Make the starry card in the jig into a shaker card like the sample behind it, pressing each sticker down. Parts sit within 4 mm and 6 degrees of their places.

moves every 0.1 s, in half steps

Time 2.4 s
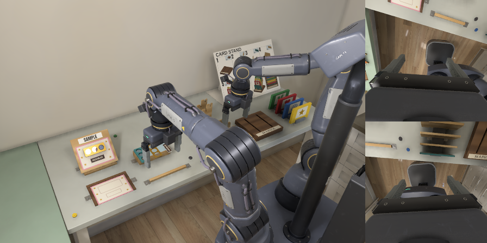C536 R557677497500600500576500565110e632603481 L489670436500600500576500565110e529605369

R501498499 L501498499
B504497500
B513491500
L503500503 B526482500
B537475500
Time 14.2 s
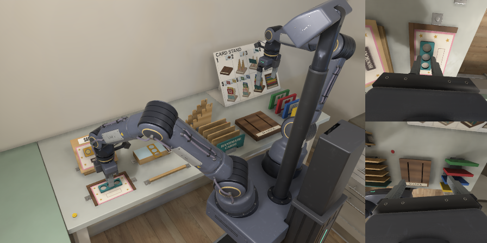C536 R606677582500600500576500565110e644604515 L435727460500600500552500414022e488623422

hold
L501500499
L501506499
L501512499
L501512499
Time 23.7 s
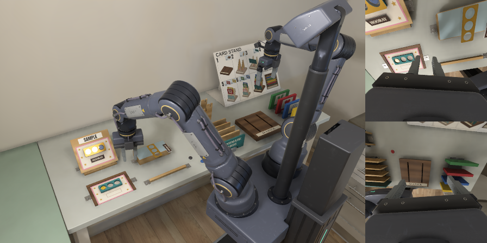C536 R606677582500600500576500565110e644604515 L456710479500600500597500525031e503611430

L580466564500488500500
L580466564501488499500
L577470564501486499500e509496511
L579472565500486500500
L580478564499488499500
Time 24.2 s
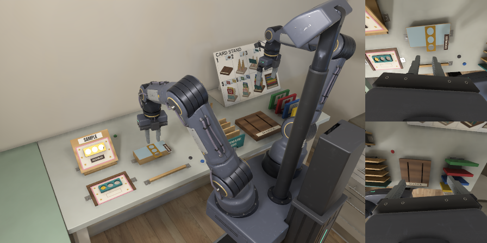C536 R606677582500600500576500565110e644604515 L478701497499600500593501537031e507609433

L581482565501488499500
L583488566501486499500
L582494568500488500500
L583498569500488500500
L584498568500486500500
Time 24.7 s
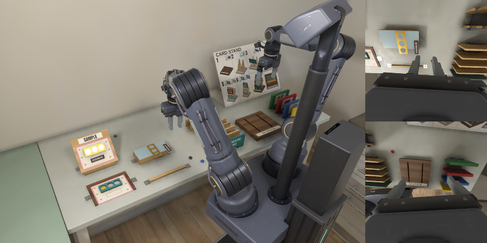C536 R606677582500600500576500565110e644604515 L500699516500600500588501547031e510609445

L583498566501486499500
L583500566501488499500
L583500566501488499500
L583498566500488500500
L580498566501488501500
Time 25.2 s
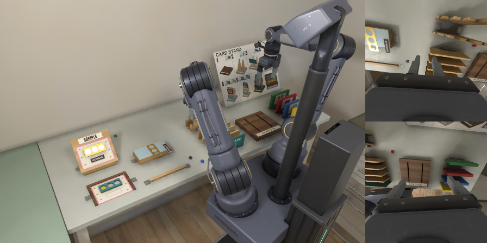C536 R606677582500600500576500565110e644604515 L523699535500600499581501558031e516612463

L583500569503486500500
L581500565501486499500
L581502565501488499500
L580512564500488500500
L571524558500488500500
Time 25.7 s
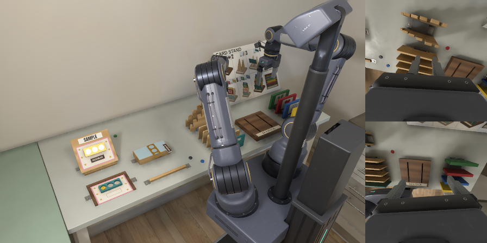C536 R606677582500600500576500565110e644604515 L545700554500600499574501568031e528619481

L567546554503488500500
L558564546503488500500
L547578537500488500500
L536578529501488499500
L522562517503492500500
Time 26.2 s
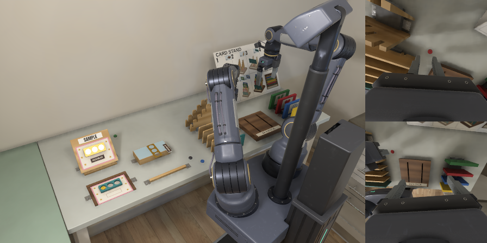C536 R606677582500600500576500565110e644604515 L560718567500600499565501576031e539632496

L513540509503496500500
L506516503
L501504499500498500500
hold
L500498497
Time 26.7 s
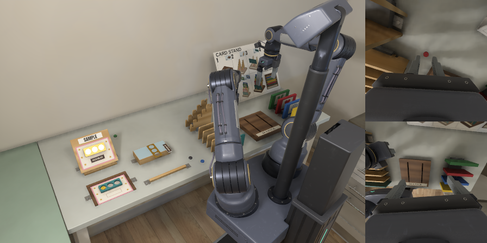C536 R606677582500600500576500565110e644604515 L562723568500600500563500578031e541635499

hold
hold
hold
L498498496
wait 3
L499510499
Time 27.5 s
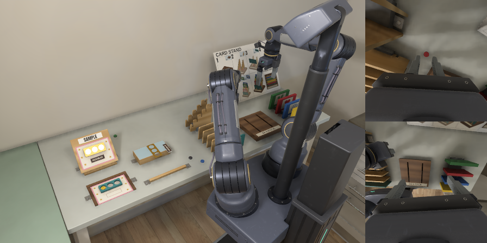C536 R606677582500600500576500565110e644604515 L562723568500600500563500578031e541634499

L499522499
L499530499
L499528499
L499520499
L500512497
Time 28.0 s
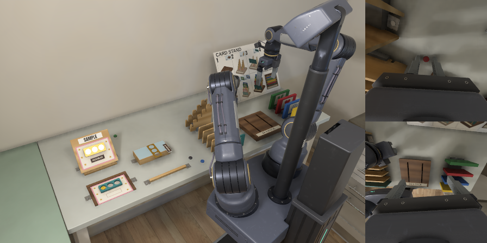C536 R606677582500600500576500565110e644604515 L562730569500600500563500578031e541637501

hold
hold
L501498499501500499482
hold
hold
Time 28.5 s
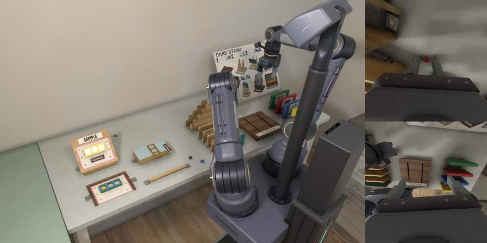C536 R606677582500600500576500565110e644604515 L562731568500600500563500578028e541638501

hold
hold
hold
L499494499
L500482497500500500496e493498499
L498466496500502500500
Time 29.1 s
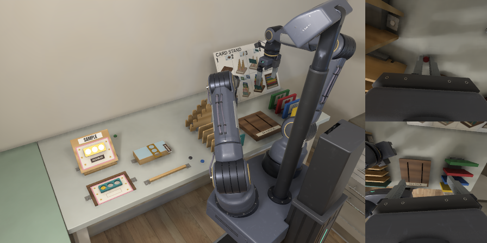C536 R606677582500600500576500565110e644604515 L562729569500600500563500578016e540637501

L495442493
L492424488500504500500
L484426473500506500500
L475436459
L463454443500504500500
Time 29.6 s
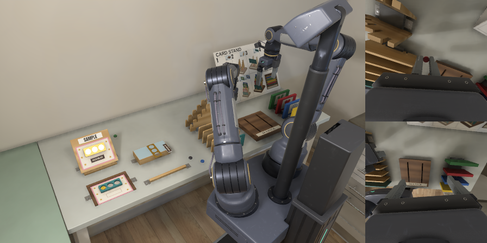C536 R606677582500600500576500565110e644604515 L558712563500600501566499575016e536627492

L454474429499506501500
L446488419499506501500
L440494411500504500500
L440498411499504499500
L440500408499506499500
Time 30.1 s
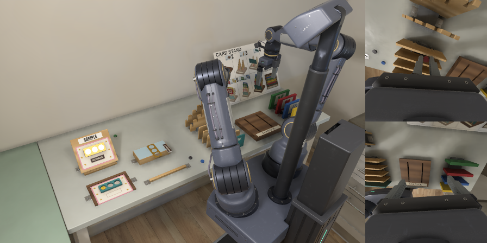C536 R606677582500600500576500565110e644604515 L544708542500600501569499572016e526614474

L438500410500506500500
L436498413499506501500
L435498417499506501500
L429498420500506500500
L426498423500506500500
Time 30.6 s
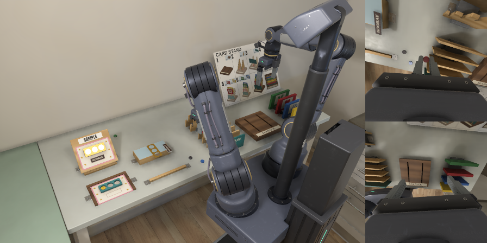C536 R606677582500600500576500565110e644604515 L525708519500600501574499568016e517607452

L424500426499506501500
L421500429499506501500
L421500429500504500500
L418500429500504500500
L418500429500506500500
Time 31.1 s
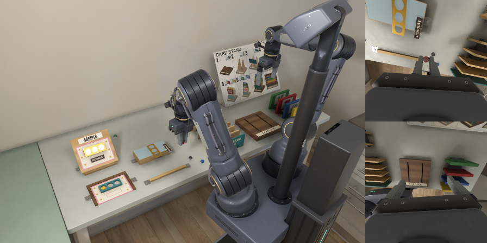C536 R606677582500600500576500565110e644604515 L504709499500600501577499564016e514606435

L417502434499506501500
L416506438499506501500
L415512442500506500500
L412516445500506500500
L411520450499506501500
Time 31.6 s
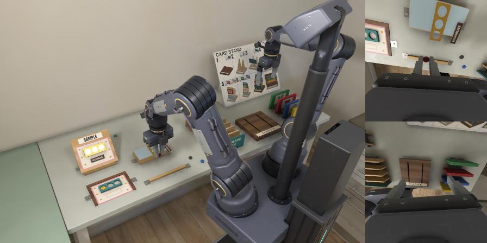C536 R606677582500600500576500565110e644604515 L480711482501600501581499559016e511607427

L410524451499506501500
L408524453499506501500
L410524454501506501500
L410524454501504501500
L408524453499506501500
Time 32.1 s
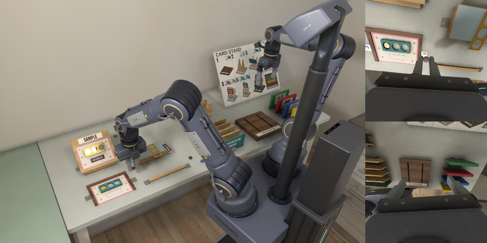C536 R606677582500600500576500565110e644604515 L454718470501600501584499555016e502612430

L411524455499506501500
L418522459501504501500
L442516469501504501500
L462508479
L484502491
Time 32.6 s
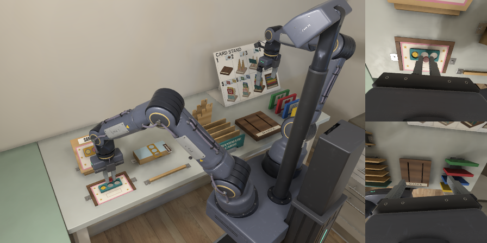C536 R606677582500600500576500565110e644604515 L435724460501600500586499551016e492619431

hold
hold
hold
hold
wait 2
L504500501
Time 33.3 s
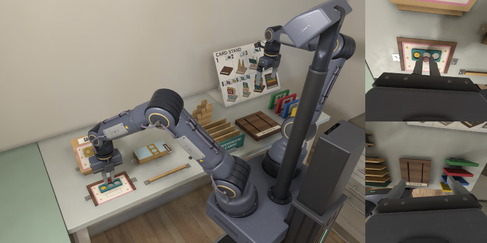C536 R606677582500600500576500565110e644604515 L435724460500600500586500551016e492619431

hold
hold
hold
L501506499
L500514497
L500518497
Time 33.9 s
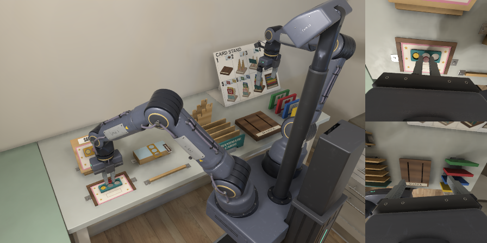C536 R606677582500600500576500565110e644604515 L435725460500600500586500551016e491620432

L501516499499500501500
L501512499
L501508499500500500510
L501502499500500500508
hold
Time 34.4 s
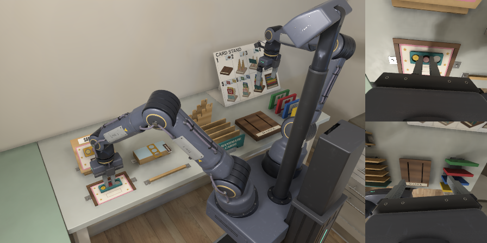C536 R606677582500600500576500565110e644604515 L435729460500600500586500551016e490621432

hold
hold
hold
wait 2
L503486500
L509474502501500499507
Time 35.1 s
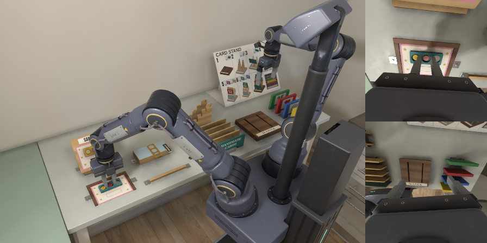C536 R606677582500600500576500565110e644604515 L435728460500600500586500551024e490620432

L533468511
L559468521
L579478528
L591488533
L594494536500500500500
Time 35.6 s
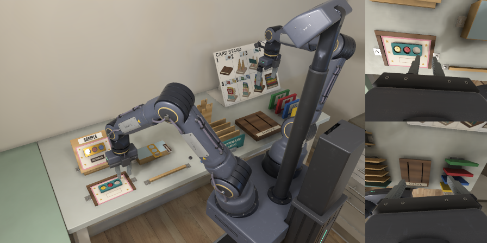C536 R606677582500600500576500565110e644604515 L452721466500600500586500551031e500613430

L597498536
L595500534
L594500536
L596498537
L597498536
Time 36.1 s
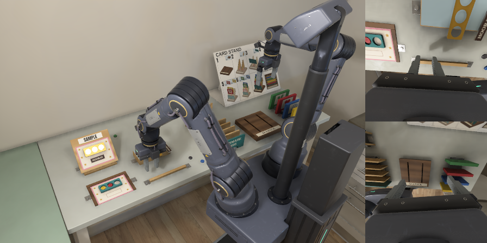C536 R606677582500600500576500565110e644604515 L478721477500600500586500551031e508608430

L594498536
L593498535
L595500534
L597500536
L594500536e506498527
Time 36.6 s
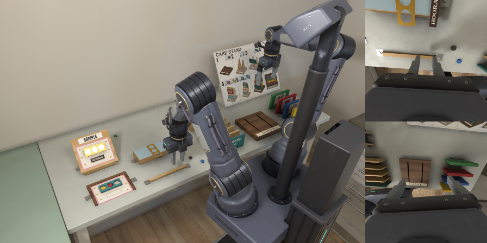C536 R606677582500600500576500565110e644604515 L504721487500600500586500551031e513606434

L593502535
L590506532
L585506531
L561506522
R500498497 L536504514
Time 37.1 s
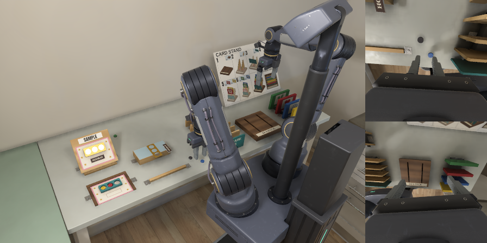C536 R606677582500600500576500565110e644604515 L526723496500600500586500551031e516606444

L517502505
hold
hold
L500500497
L501502499
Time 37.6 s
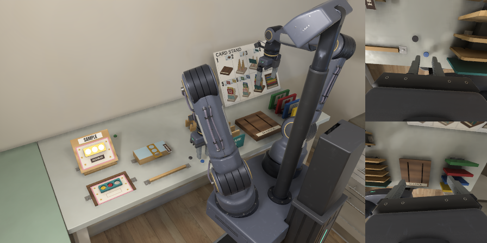C536 R606677582500600500576500565110e644604515 L528723497500600500586500551031e516606446

L500512500
L499522499
L500528497
L501528499
L501522499
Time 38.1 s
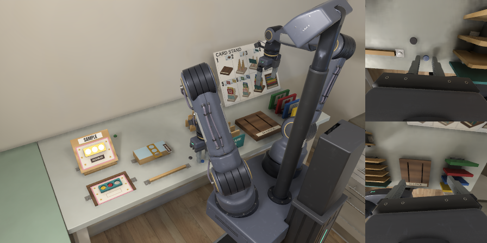C536 R606677582500600500576500565110e644604515 L528730497500600500586500551031e516608452

L499512499
hold
L501500499
L501500499501500501482
hold
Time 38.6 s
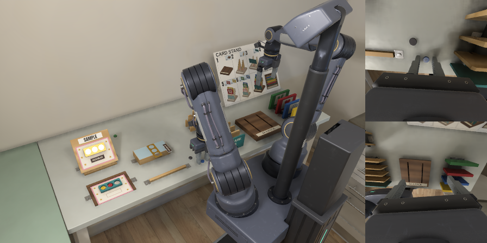C536 R606677582500600500576500565110e644604515 L528731497500600501586500551031e516608453

hold
hold
hold
hold
L500496497500500500496
L500482497
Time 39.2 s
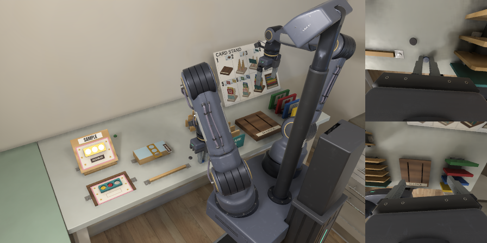C536 R606677582500600500576500565110e644604515 L528730497500600500586500551016e516608453

L494470497
L472462489
L448460477
L422470467
L407486463
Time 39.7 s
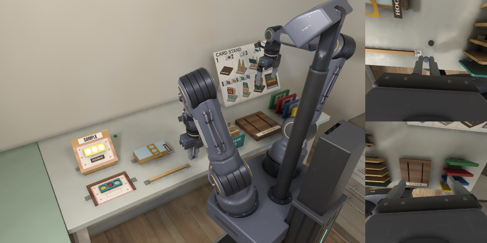C536 R606677582500600500576500565110e644604515 L515722492500600501586499551016e514606439

L400496462
L402498460
L400498459
L402500460
L399500460
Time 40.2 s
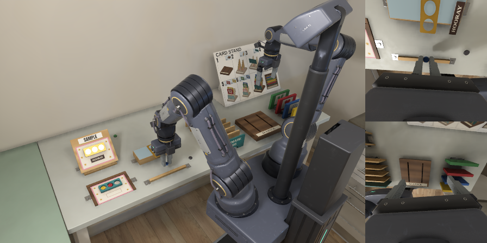C536 R606677582500600500576500565110e644604515 L490721482500600501586499551016e510607430

L400500462
L399498460
L403498461
L402500460
L403502461
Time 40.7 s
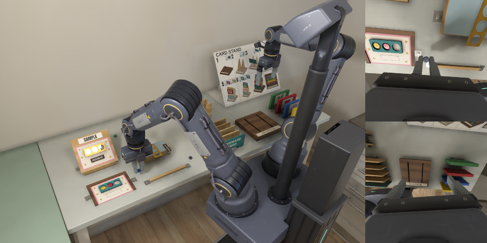C536 R606677582500600500576500565110e644604515 L459721471500600501586500551016e503611430

L403506461
L413508465
L436506475
L461504484
L483502492
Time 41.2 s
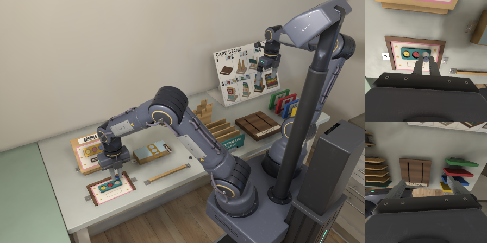C536 R606677582500600500576500565110e644604515 L442723464500600500586500551016e494617431

hold
hold
L503506500
L504516498
L504520498499500499500
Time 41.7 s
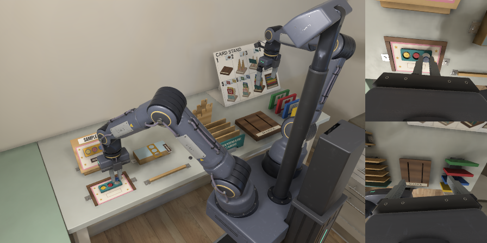C536 R606677582500600500576500565110e644604515 L441726463500600500586500551016e493617431

L503518500
L501514499
L501508499500500500510
L501502499501500501508
hold
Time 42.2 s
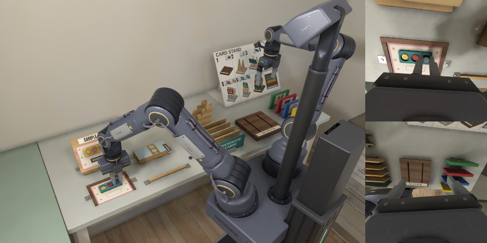C536 R606677582500600500576500565110e644604515 L441729463500600500586500551023e492619432

hold
hold
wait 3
L503486500
L506470503497500500524
L522456517
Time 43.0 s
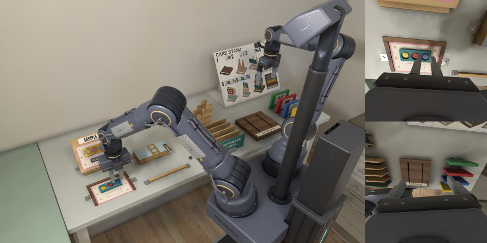C536 R606677582500600500576500565110e644604515 L442725464500600499586501551024e493617432

L542450535500500500500
L559456548
L571468558
L574480561
L576486562
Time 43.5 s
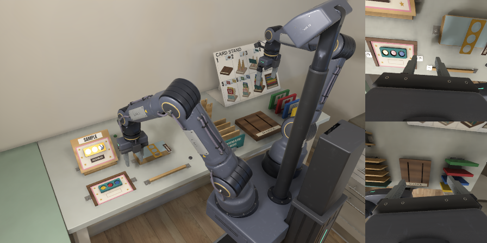C536 R606677582500600500576500565110e644604515 L460716479500600499586501551048e502611432

L577492561
L577496561
L573500560
L567504554
L546508536
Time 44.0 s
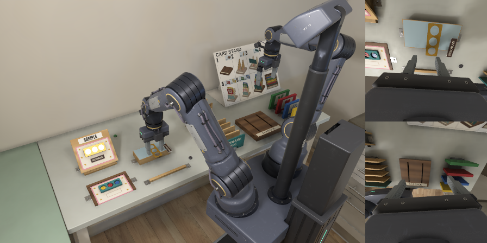C536 R606677582500600500576500565110e644604515 L479716495500600499586501551048e506610438

L526510518
L509506505
hold
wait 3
L499500499
hold
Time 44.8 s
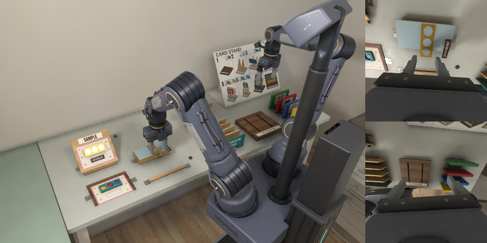C536 R606677582500600500576500565110e644604515 L480717497500600499586500551048e505610441

hold
hold
L501510499
L503522497
L501526496
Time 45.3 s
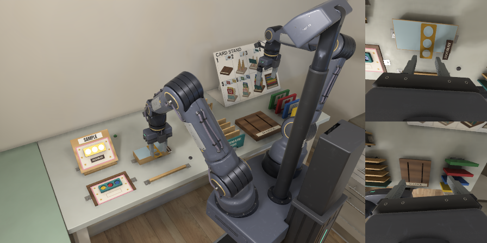C536 R606677582500600500576500565110e644604515 L480720497500600499586500551048e505611442

L500524497501500501500
L500518500
L501512499
hold
L501500499
L501500499500500500485
hold
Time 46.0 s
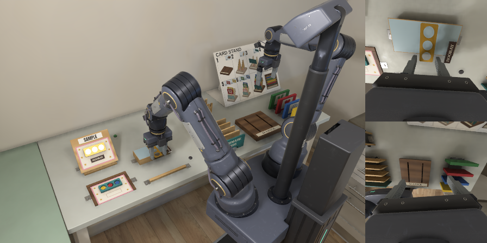C536 R606677582500600500576500565110e644604515 L480724497500600500586500551048e503612444

hold
hold
hold
hold
L501496499500500500496
